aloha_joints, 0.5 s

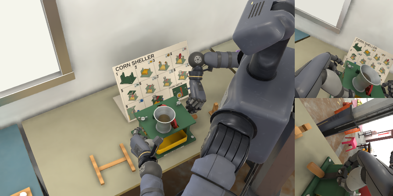R joints -15 45 -10 118 84 -87 -130, 273 -204 932, 28 40 -87, -82 57 -1, 11, tips 15 28 124, 16 64 125, 7 44 66, -10 41 58, -21 40 53. L joints 11 64 -57 131 7 -14 106, 349 68 1042, -8 -86 -50, -100 9 -1, 54, tips 14 0 125, 15 -94 126, 6 -44 74, -10 -41 66, -21 -39 60. Torso joints 860. Base. Camera 65 708 2071, 27 -59 -76, -90 -43 1
[0.186, 1.114, -1.003, 2.285, 0.118, -0.249, 1.855, 0.56, 0.014, 0.000, 0.125, 0.015, -0.094, 0.126, 0.006, -0.044, 0.074, -0.010, -0.041, 0.066, -0.021, -0.039, 0.060, -0.263, 0.779, -0.167, 2.065, 1.469, -1.525, -2.277, 0.11, 0.015, 0.028, 0.124, 0.016, 0.064, 0.125, 0.007, 0.044, 0.066, -0.010, 0.041, 0.058, -0.021, 0.040, 0.053, 0.860, 0.000, 0.000, 0.000]

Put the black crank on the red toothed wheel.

[0.186, 1.115, -1.003, 2.285, 0.118, -0.248, 1.855, 0.56, 0.015, 0.000, 0.125, 0.015, -0.093, 0.125, 0.006, -0.044, 0.074, -0.010, -0.041, 0.066, -0.021, -0.039, 0.060, -0.192, 0.754, -0.198, 1.979, 1.551, -1.584, -2.269, 0.00, 0.016, 0.041, 0.121, 0.017, 0.053, 0.121, 0.007, 0.045, 0.063, -0.011, 0.042, 0.056, -0.022, 0.042, 0.050, 0.860, 0.000, 0.000, 0.000]
